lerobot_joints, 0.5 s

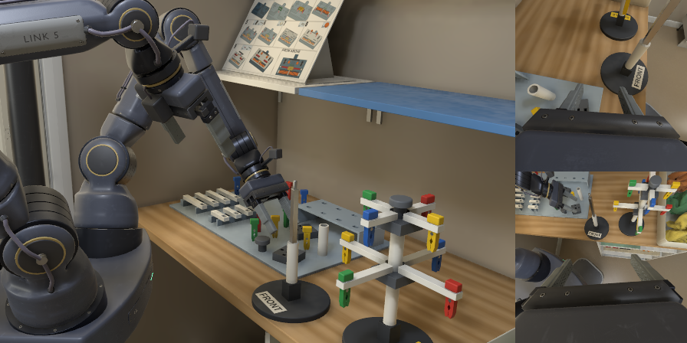R joints -26 -22 2 114 -5 66 -22, 307 -134 405, 38 41 -83, 73 -68 0, 110. L joints 3 25 -25 121 73 36 -137, 457 226 126, 48 -51 -71, -72 -69 1, 66. Torso joints 584. Base. Camera 405 -973 597, -1 96 -28, 100 1 2
{"right_j1.pos": -26.0, "right_j2.pos": -22.3, "right_j3.pos": 1.6, "right_j4.pos": 113.8, "right_j5.pos": -5.0, "right_j6.pos": 66.2, "right_j7.pos": -22.1, "right_grip.pos": 100, "left_j1.pos": 2.7, "left_j2.pos": 25.2, "left_j3.pos": -25.3, "left_j4.pos": 121.2, "left_j5.pos": 73.1, "left_j6.pos": 36.4, "left_j7.pos": -137.3, "left_grip.pos": 60, "t1.pos": 584.3, "forward.pos": 0.0, "left.pos": 0.0, "turn_left.pos": 0.0}

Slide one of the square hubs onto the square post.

{"right_j1.pos": -26.0, "right_j2.pos": -22.4, "right_j3.pos": 1.6, "right_j4.pos": 113.8, "right_j5.pos": -5.0, "right_j6.pos": 66.3, "right_j7.pos": -22.1, "right_grip.pos": 100, "left_j1.pos": 7.9, "left_j2.pos": 32.6, "left_j3.pos": -26.6, "left_j4.pos": 115.8, "left_j5.pos": 77.8, "left_j6.pos": 32.0, "left_j7.pos": -138.0, "left_grip.pos": 69, "t1.pos": 583.9, "forward.pos": 0.1, "left.pos": -0.1, "turn_left.pos": 0.0}
